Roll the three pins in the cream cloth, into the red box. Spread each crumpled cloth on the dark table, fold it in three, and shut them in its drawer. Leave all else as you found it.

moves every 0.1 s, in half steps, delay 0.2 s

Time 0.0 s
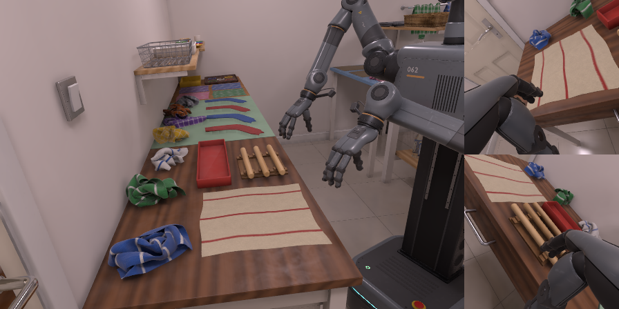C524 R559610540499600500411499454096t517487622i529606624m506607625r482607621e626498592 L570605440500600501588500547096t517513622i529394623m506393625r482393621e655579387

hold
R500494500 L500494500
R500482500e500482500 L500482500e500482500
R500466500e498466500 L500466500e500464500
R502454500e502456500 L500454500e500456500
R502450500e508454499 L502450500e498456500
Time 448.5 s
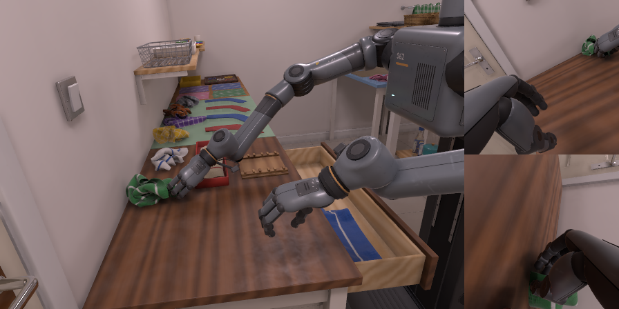C524 R448627469436570530456499410015t517531623i525564625m506560625r486563621e556554520 L519602387478595524597521508040t517482624i526425625m506425624r485425621e625535328

Ri499494500m500495500r500496500
Rt500504500m500495500r500496500
Rt500504500i500495500m500495500r500496500
Rt500504500i499493500m500495500r500495500
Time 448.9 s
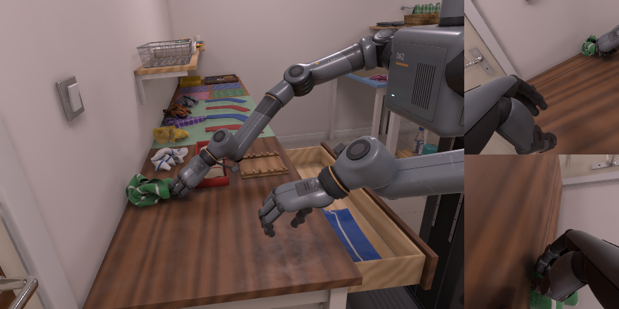C524 R448627469436571530456499410004t517535623i524557625m506553625r486558621e556554520 L519602387478595524597521508040t517482624i526425625m506425624r485425621e625535328

Rt500504500i499493499r500495500
Rt500506499i499493498r500495500
Rt500506500r500495500
Rt501513496i499492497m500494497
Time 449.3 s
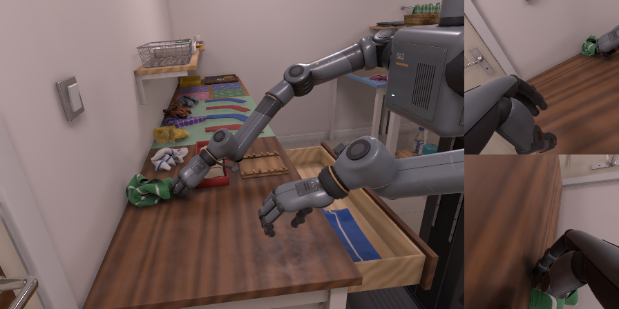C524 R448627469436571530456499410000t517536624i524552625m506550626r487552621e556554520 L519602387478595524597521508040t517482624i526425625m506425624r485425621e625535328

Rt502524490i499486494m500491495
R500500500t504532485i498481492m500489494
R500500500
hold
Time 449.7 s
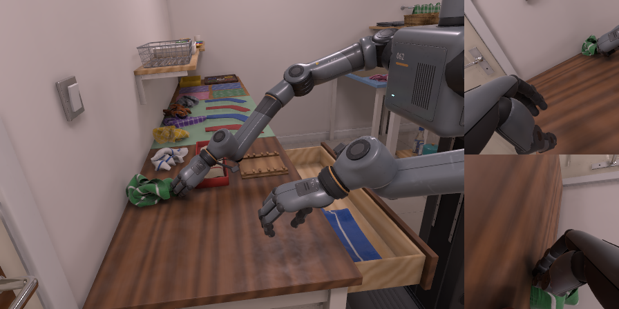C524 R448627469436571531456499410000t517540624i524550624m506548625r487548621e556554520 L519602387478595524597521508040t517482624i526425625m506425624r485425621e625535328

Rt503521491i499487494m500494497
Rt502514495i499491497m500496498
Rt502513495i499492497
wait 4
R498500500
hold
hold
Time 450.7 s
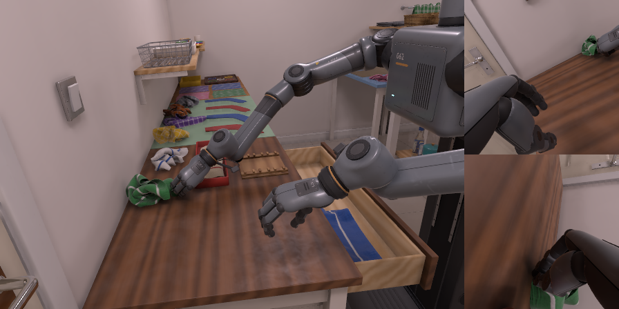C524 R448627469436571531456499410000t516540623i524549624m506547624r487548621e555554520 L519602387478595524597521508040t517482624i526425625m506425624r485425621e625535328

hold
R502490496
R504480496
R504474496
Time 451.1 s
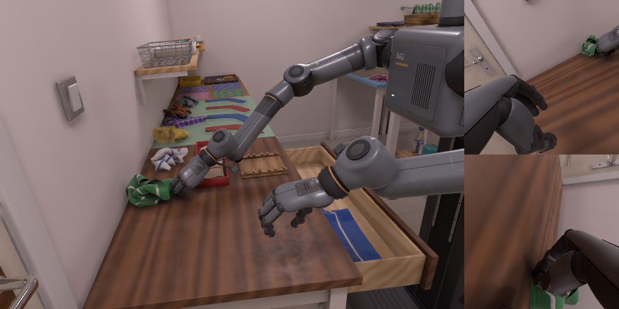C524 R448627469436571531456499410000t516540623i524549624m506547624r487548621e555554519 L519602387478595524597521508040t517482624i526425625m506425624r485425621e625535328

R504474496
R506476496
R504478496
R504478496
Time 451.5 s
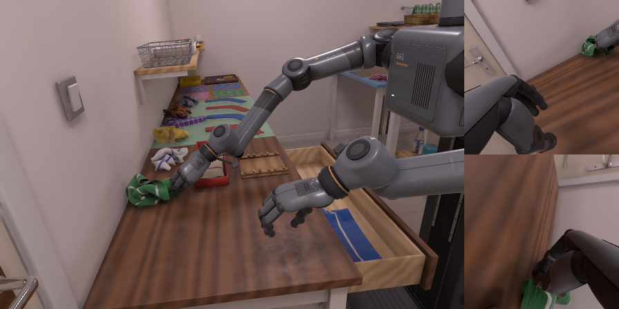C524 R449622468436571530456499410000t516540623i524549624m506547624r487548621e554549521 L519602387478595524597521508040t517482624i526425625m506425624r485425621e625535328

R504478496
R504486498e496476500
Re496488496
R500498500
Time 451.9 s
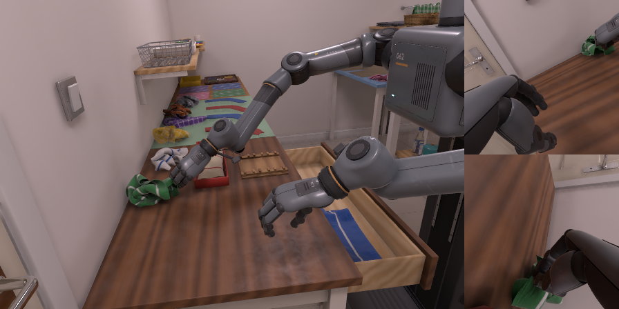C524 R450617467436571531456499410000t516540623i524549624m506547624r487548621e554544523 L519602387478595524597521508040t517482624i526425625m506425624r485425621e625535328

hold
hold
hold
hold
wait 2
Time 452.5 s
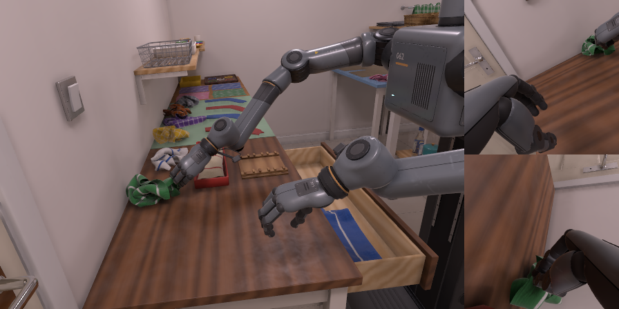C524 R450617467436571531456499410000t516540623i524549624m506547624r487548621e553543523 L519602387478595524597521508040t517482624i526425625m506425624r485425621e625535328

R500488490498504498500 L500496500506502498500t500502500i500498500m500497500r500497500
R501476480494508498500 L500494498512504499500
R503466474490510498500t502515495i499491497 L500492496514504499500t500502500i500498500
R505466476490510498500t502513495i499492497 L500492496516502499500
R503462476490510498500 L500490498516502499500
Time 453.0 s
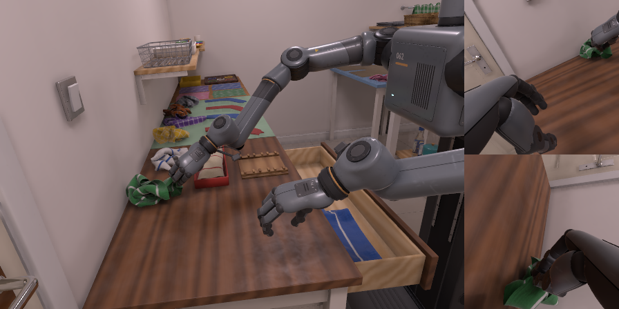C524 R450614465438572531454498411000t516540623i524549624m506547624r487548621e553540521 L519602387479594528598520507043t517483624i526424625m506423624r485423621e625534328

R505462474490512496500 L500490500518504497500
R507460472488512495500 L500488500518504499500
R507458472488512497500 L500488496518504499500
R507456474488512499500 L500490496520504499500
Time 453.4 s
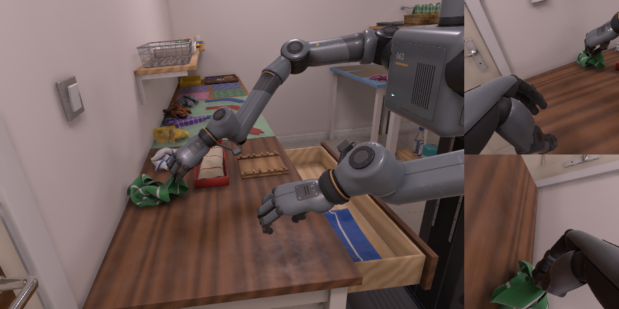C524 R451606459443576530446492416000t517540623i524549625m506547624r487548621e552535520 L519599387481589542598518507045t517484624i526423625m506422625r485422621e627531328

R509454474488512497500 L500490498522504497500
R509452476486512497500 L500490498522502497500
R511450478486512499500 L498488498522502499500
R513450479486512499500e502472502 L500488498522502499500
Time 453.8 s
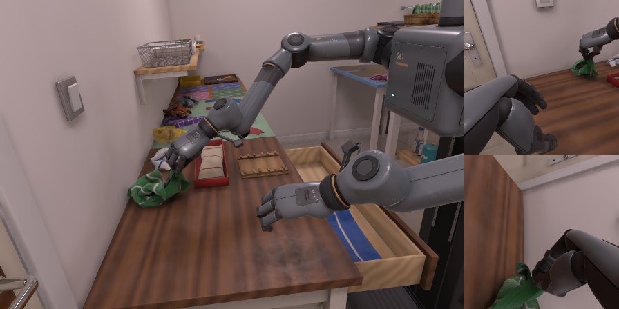C524 R453598454446580528439486422000t517540623i524549625m506547624r487548621e552529519 L519597387483583553599516506045t517484624i526423625m506422625r485422621e627529328

R513448481486512499500e502468500 L500488498522504497500
R517448481486512499500 L498488500524504497500
R519448483486512499500 L496488500524502497500
R523446483486512501500 L498490500524502497500
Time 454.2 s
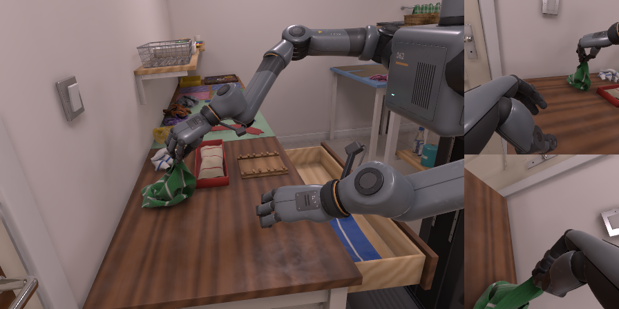C524 R456586448449583523432478431000t517540623i524550625m506547625r487548621e552523519 L519594387486571569599513506045t517484624i526423625m506422625r485422621e627527328

R527444483484512501500 L498488500524502497500
R531444485484512501500 L498488502524502497500
R531444485486512501500e507474512 L498488504524502499500
R533444487486512501500e509470512 L498488504524502499500
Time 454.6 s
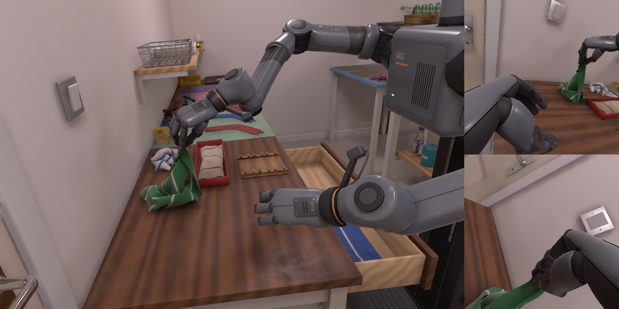C524 R461574444451585518426470440000t517540623i524550625m506547625r487548621e553519522 L519591387489558581599509507045t517484624i526423625m506422625r485422621e625527328

R533446489486510501500e509472514 L498490502524502497500
R532444493486510501500 L496492504522502497500
R532446497486512501500 L496492504520500499500
R530446501486512501500 L498492504518500499500
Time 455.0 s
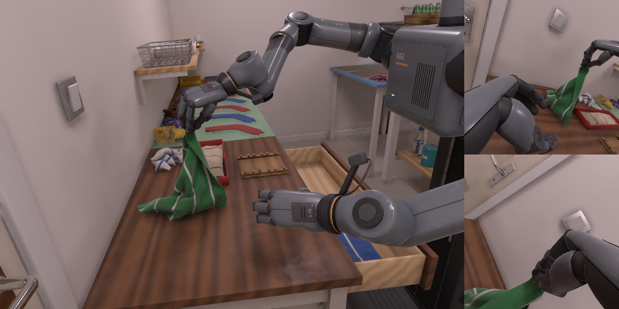C524 R469562442451586513422463450000t517540623i524550625m506547625r487548621e555513526 L518588388491543590600506506045t517484624i526423625m506422625r485422621e624530328

R528446501486510501500t502516494i499490496 L498494504518500499500
R526448503488510501500t502513496i499491497e511476513 L498494504516500499500
R526448503488512501500e512474509 L498494502516500499500
R528448503488512501500e512478511 L498496502516500499500
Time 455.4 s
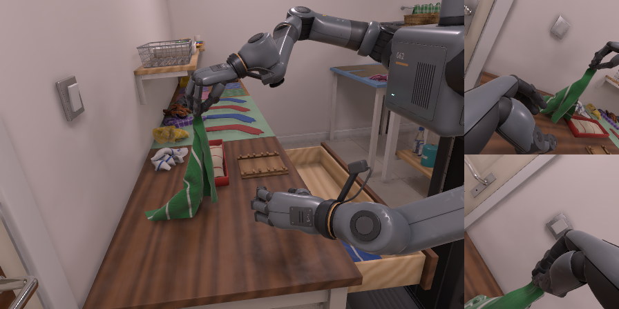C524 R474552441451587508419458459000t516540623i524550625m506548625r487548621e557509530 L518586389492531595600505507045t517484624i526423625m506422625r485422621e623533328

R528450503488510501500m500495497e511482513 L498496502514500499500
R526450503488510501500e512480511 L498496504512502499500
R526454503488510501500 L498496504512502499500
R526454503490510502500t502513495 L498498504512500499500
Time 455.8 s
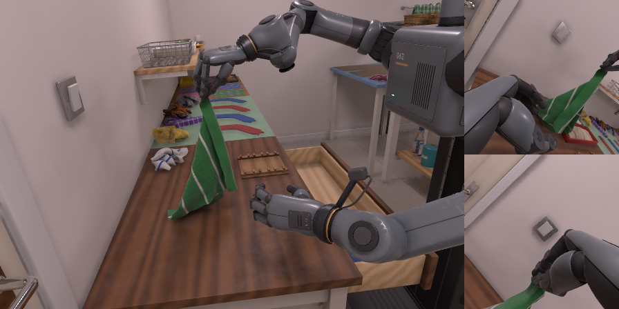C524 R481540442450587503417453472000t516541624i524550625m506549625r487548621e560504532 L517585390493519598600503507045t517484624i526423625m506422625r485422621e622536328

R524456501490510502500 L500498504510500498500
R524458501490508502500 L500498504508500498500
R522458503492508502500 L498498502508500498500
R522462503492508502500 L498498502508500500500
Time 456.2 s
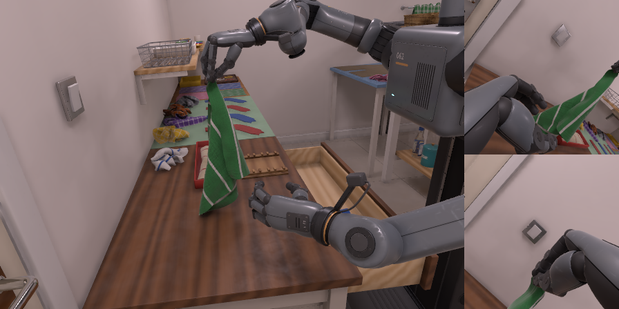C524 R486530442449586499415450482000t516541623i524549625m506548625r487548621e562501534 L517584391494511599600501506045t517484624i526423625m506422625r485422621e621539328

R520464503492508502500e510482500 L498498502508500500500
R518466501492508502500e510482500 L500500502506500498500
R518470501494506502500e508486500 L500498502504500498500
R512482501496504500500 L500498502504500500500
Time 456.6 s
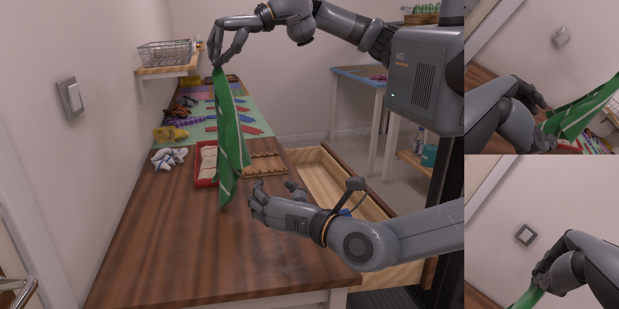C524 R491522443448585497415448490000t516541623i524549625m506548625r487548621e564498535 L516583391494505600600501506045t517484624i526423625m506422625r485422621e620541329

hold
hold
hold
hold
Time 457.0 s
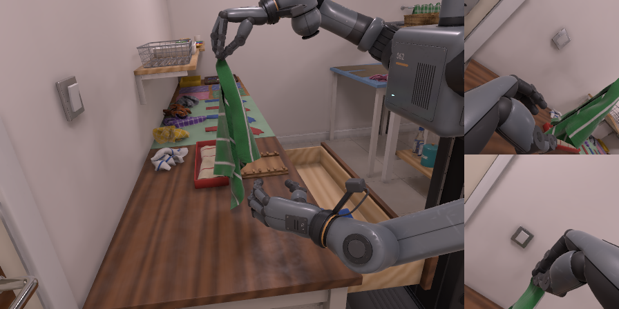C524 R493519443448585496415447494000t516541623i524549625m506548625r487548621e565496535 L516583391494503600600500506045t517484624i526423625m506422625r485422621e620541329

hold
hold
hold
hold
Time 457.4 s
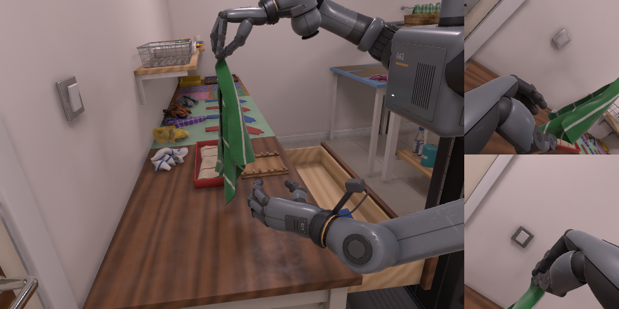C524 R493519443448585496415448493000t516541623i524549625m506548625r487548621e565496535 L516583391494503600600500506045t517484624i526423625m506422625r485422621e620541329

hold
hold
hold
hold
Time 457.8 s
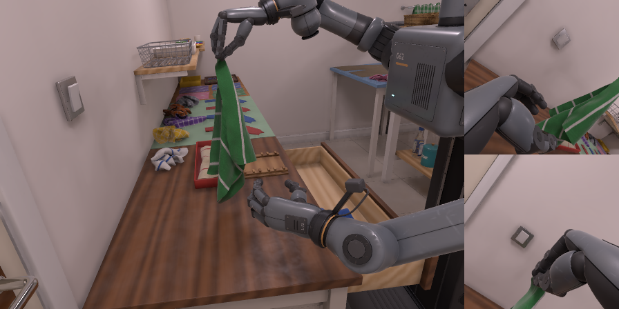C524 R493519443448585496415448493000t516541623i524549625m506548625r487548621e565496535 L516583391494503600600500506045t517484624i526423625m506422625r485422621e620541329

hold
hold
hold
hold
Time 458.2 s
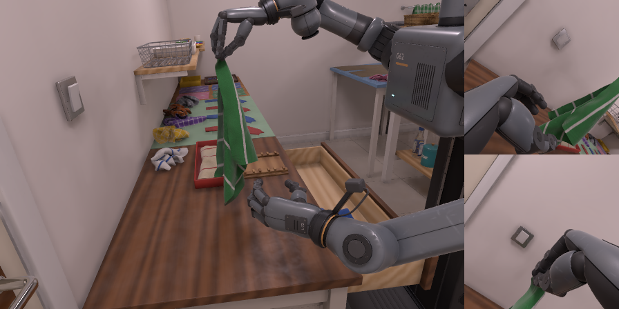C524 R493519443448585496415448493000t516541623i524549625m506548625r487548621e565496535 L516583391494503600600500506045t517484624i526423625m506422625r485422621e620541329

hold
hold
hold
hold
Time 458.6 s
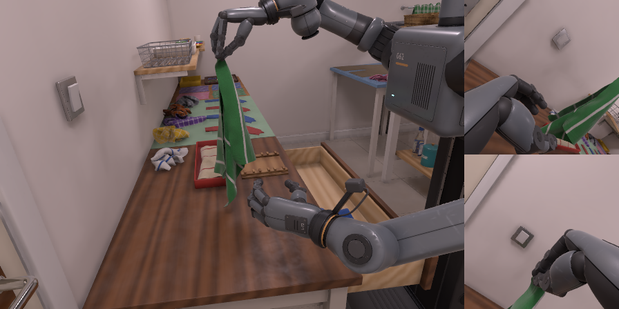C524 R493519443448585496415448493000t516541623i524549625m506548625r487548621e565496535 L516583391494503600600500506045t517484624i526423625m506422625r485422621e620541329

hold
hold
hold
hold
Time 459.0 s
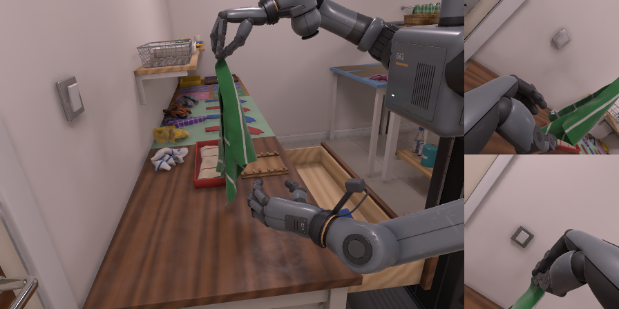C524 R493519443448585496415448493000t516541623i524549625m506548625r487548621e565496535 L516583391494503600600500506045t517484624i526423625m506422625r485422621e620541329

hold
hold
hold
hold
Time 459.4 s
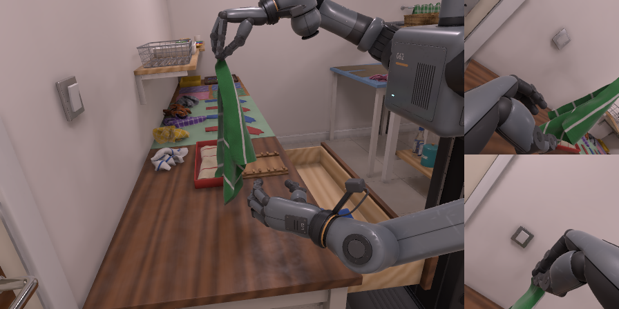C524 R493519443448585496415448493000t516541623i524549625m506548625r487548621e565496535 L516583391494503600600500506045t517484624i526423625m506422625r485422621e620541329

hold
hold
hold
hold
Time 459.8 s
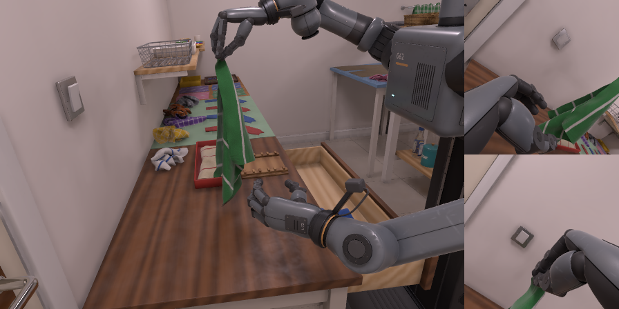C524 R493519443448585496415448493000t516541623i524549625m506548625r487548621e565496535 L516583391494503600600500506045t517484624i526423625m506422625r485422621e620541329

hold
hold
hold
hold
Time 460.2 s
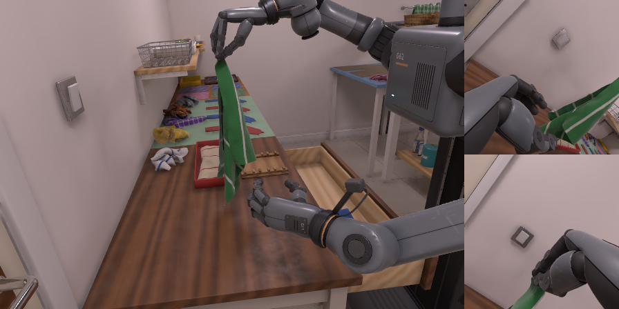C524 R493519443448585496415448493000t516541623i524549625m506548625r487548621e565496535 L516583391494503600600500506045t517484624i526423625m506422625r485422621e620541329

hold
hold
hold
hold
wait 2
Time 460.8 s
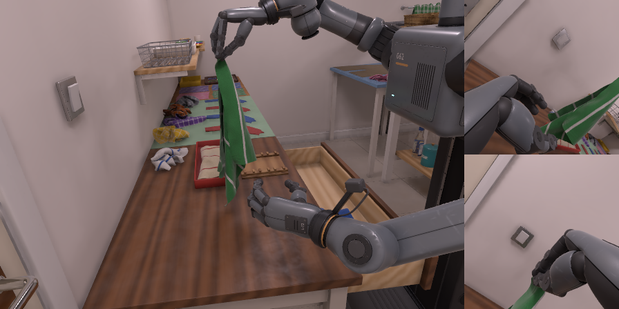C524 R493519443448585496415448493000t516541623i524549625m506548625r487548621e565496535 L516583391494503600600500506045t517484624i526423625m506422625r485422621e620541329

hold
hold
hold
hold
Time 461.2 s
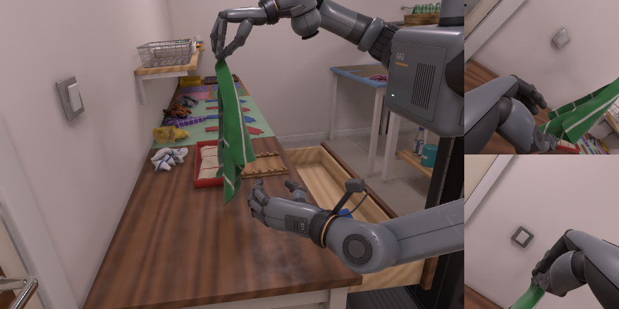C524 R493519443448585496415448493000t516541623i524549625m506548625r487548621e565496535 L516583391494503600600500506045t517484624i526423625m506422625r485422621e620541329

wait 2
L478506507500502500500t500497500i500502500m500502500r500502500
L455512514500506500500t500494500i499505500m500505500r500505500
L443518521500510500500i499505500
L437518527498510500500t500495500i499506500m500505500r500505500
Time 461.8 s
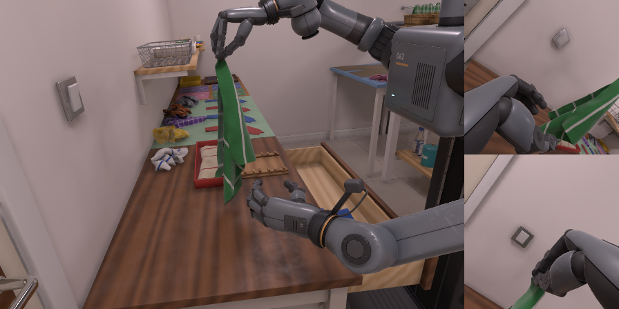C524 R493519443448585496415447493000t516541623i524549625m506548625r487548621e565496535 L515583392494503600600500506044t517483624i526423625m506423624r485423621e618543329

L434518533498510500500t500500499i500501500m500501500r500504500
L436516537500510500500t500493498i500505499m500502499r500503500
L440516543500510500500t500499500i500501500m500502500
L442516547498510500500t500495499i500504499m500502500
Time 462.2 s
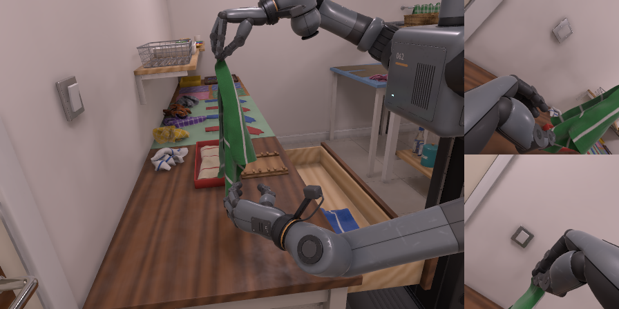C524 R493519443448585496415448493000t516541623i524549625m506548625r487548621e565496535 L502587397502504600600500498032t517477624i526430625m506428624r485429621e605551335

L446514552498510500500t501486497i499509498m500505499
L450512554500510500500t500500501i500501500m500500501
L458510554500508500500t499505502i500496501m500500501
L463510556500508500500
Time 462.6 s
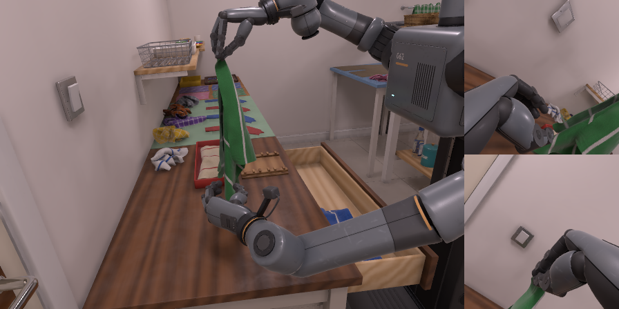C524 R493519443448585496415447493000t516541623i524549625m506548625r487548621e565496535 L489591408511504599599500489021t517470622i525435624m506431624r485430621e589557345

L470508555500506500500
L476504547498504500500
L487502527498502500500
hold
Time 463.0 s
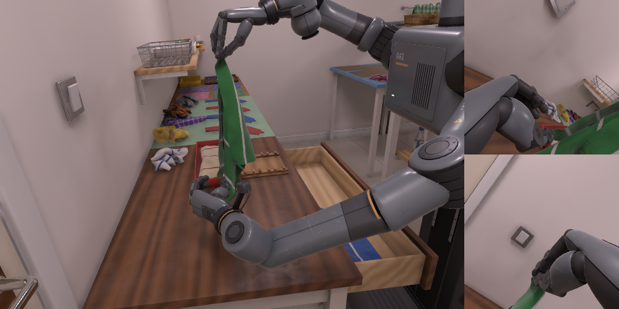C524 R493519443448585496415447494000t516541623i524549625m506548625r487548621e565496535 L482593418517503598599500483027t517474624i525432625m506431625r485430621e579561357

hold
hold
hold
hold
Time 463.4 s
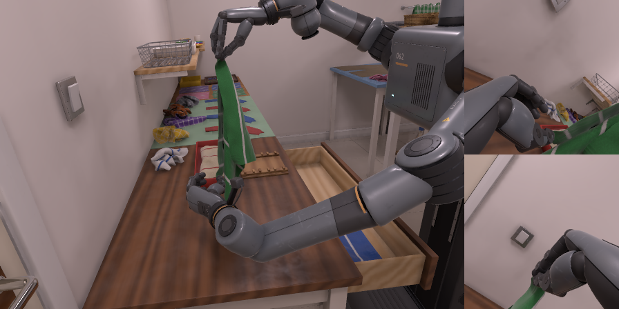C524 R493519443448585496415448493000t516541623i524549625m506548625r487548621e565496535 L480593423518504598598500482027t516475624i526431625m506431625r485430621e577562360

R500500502
L500500500
hold
L502500508
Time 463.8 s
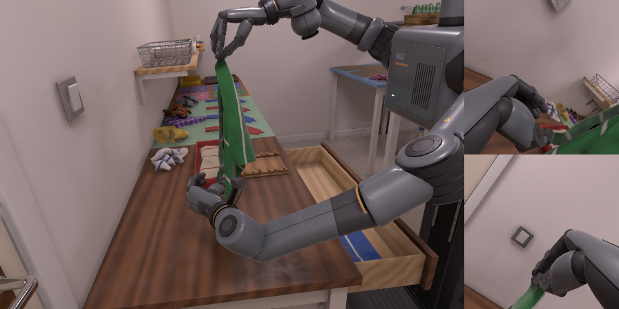C524 R493519443448585496415448494000t516541623i524549625m506548625r487548621e565496535 L480593423518504598598500482027t516475624i526431625m506431625r485430621e577562360

L503500518
L505500526
L507500532502500500500
L506502534
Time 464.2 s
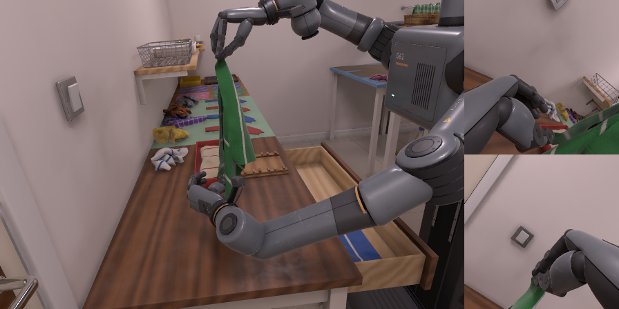C524 R493519443448585496415448493000t516541623i524549625m506548625r487548621e565496535 L480593426518504598598500482027t516475624i526431625m506431625r485430621e577562360

L507502532500502500500
L507500528
L505500526
L503500516
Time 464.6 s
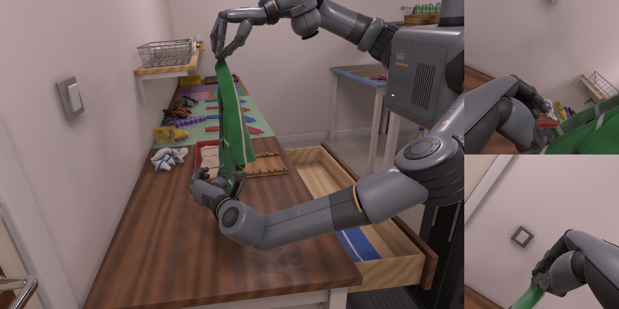C524 R493519443448585496415448493000t516541623i524549625m506548625r487548621e565496535 L481594433519503598598500481027t516475624i526431625m506431625r485430621e577563361

hold
hold
L502500504t500497500i500501500m500502500r500501500
L502500508t500493500i500505500m500506500r500505500
hold
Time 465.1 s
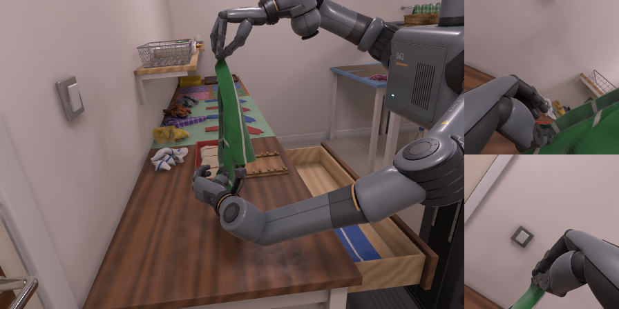C524 R493519443448585496415448493000t516541623i524549625m506548625r487548621e565496535 L482594435519503598598500481027t516475624i526431625m506431625r485430621e577563361

Lt500494500i500505500m500506500r500505500
Lt500495500i500505500m500506500r500505500
Lt500495500i500505500m500506500r500505500
Lt500494500i500505500m500506500r500505500
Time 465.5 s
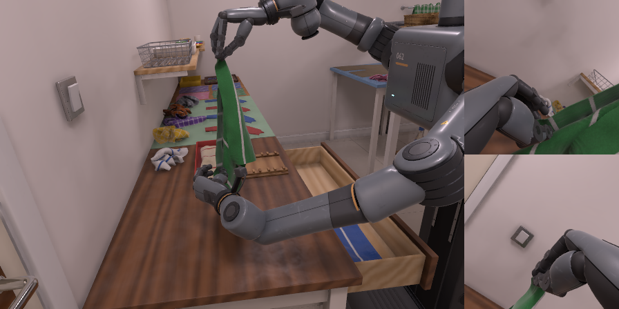C524 R493519443448585496415448493000t516541623i524549625m506548625r487548621e565496535 L482594436519504598598500481015t516468624i525436625m506437625r486435621e577564361

Lt500494500i500505500m500506500r500505500
Lt500494500i499505500m500506500r500505500
Lt500494500i499506500m500506500r500505500
Lt500492499i499506500m500507499r500505500
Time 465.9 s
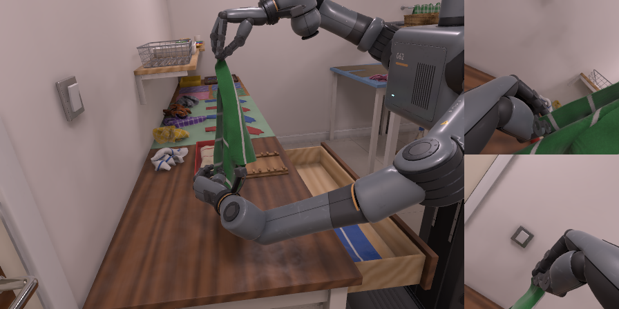C524 R493519443448585496415448493000t516541623i524549625m506548625r487548621e565496535 L482594436519503598598500481001t516461624i524442625m506445625r486442621e577563361

Lt501496499i499508499r500505500
Lt501489497i499506498m500506497r501506500
Lt502478493i499511496m500509496
Lt504468488i499515493m500511494
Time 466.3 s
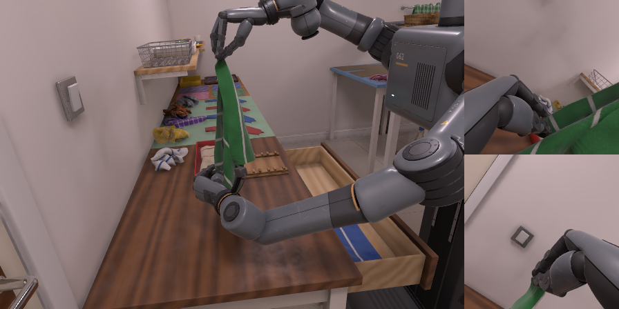C524 R493519443448585496415448493000t516541623i524549625m506548625r487548621e565496535 L482594436519503598598500481000t516462626i524446626m506447627r487448621e577563361

Lt505465486i499517492m500513493
hold
hold
hold
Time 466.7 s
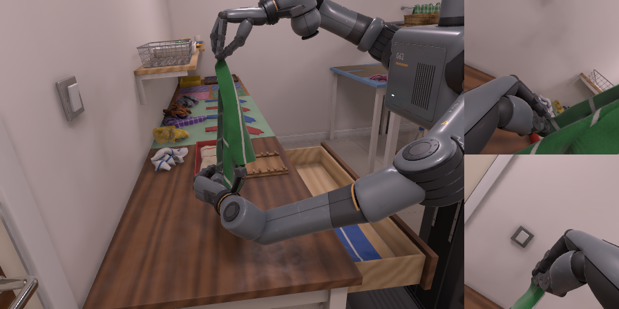C524 R493519443448585496415448493000t516541623i524549625m506548625r487548621e565496535 L482594436519503598598500481000t516460625i524446626m506446628r487452621e577563361

hold
hold
hold
hold
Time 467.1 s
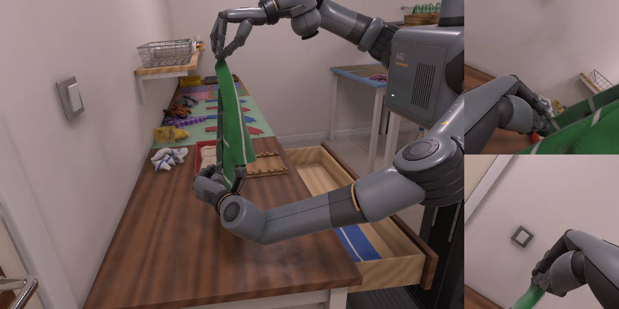C524 R493519443448585496415448493000t516541623i524549625m506548625r487548621e565496535 L482594436519503598598500481000t516460625i524446626m506445628r487452621e577563361

hold
hold
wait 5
R498500506 L501496488494496502500
R493502512500500502500 L499492476488494505500
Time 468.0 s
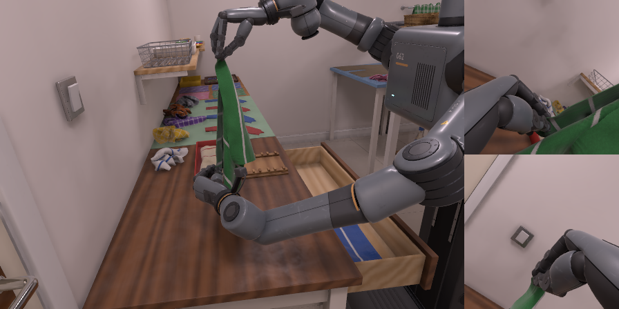C524 R493519443448585496415448493000t516541623i524549625m506548625r487548621e565496535 L482594436519503598598500481000t516460625i524446626m506445628r487452621e577563361

R491504514 L497488470484492507500
R491504514 L497486470482492507500
R491504518 L498486466482492507500
R491506518 L498486464480492509500
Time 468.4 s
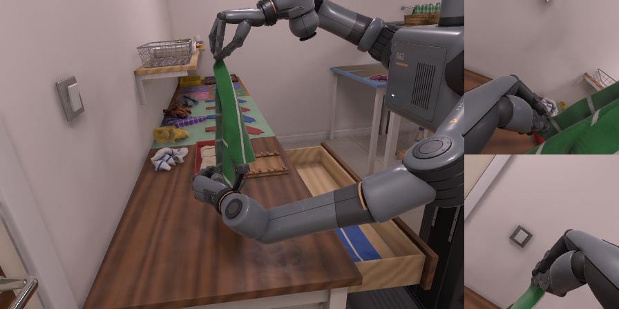C524 R492519445447585496416447493000t516541623i524549625m506548625r487548621e565497536 L481593432515511598599502485000t516460625i524446626m506445628r487452621e579561357

R489508518 L498484464478490509500
R489510516500500502500 L498480464478490509500
R489510518 L498480462478490509500
R487510517 L498480462476490509500
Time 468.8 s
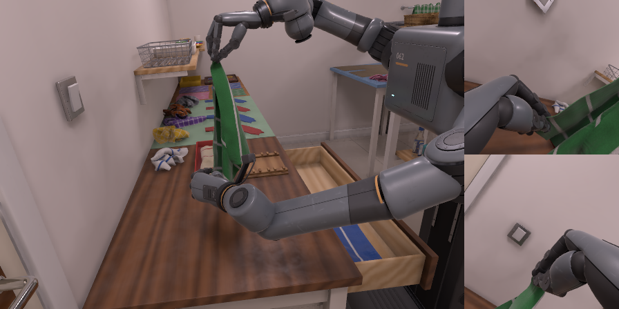C524 R490520448447585496416447493000t516541623i524549625m506548625r487548621e566498539 L481591426508525596599505490000t516460625i524446626m506445628r487452621e582555350

R487512515 L498480464476488509500
R487512513 L498478464473488511500
R487514513500500502500 L498474464473488511500
R485516515e502504508 L498472462473488511500
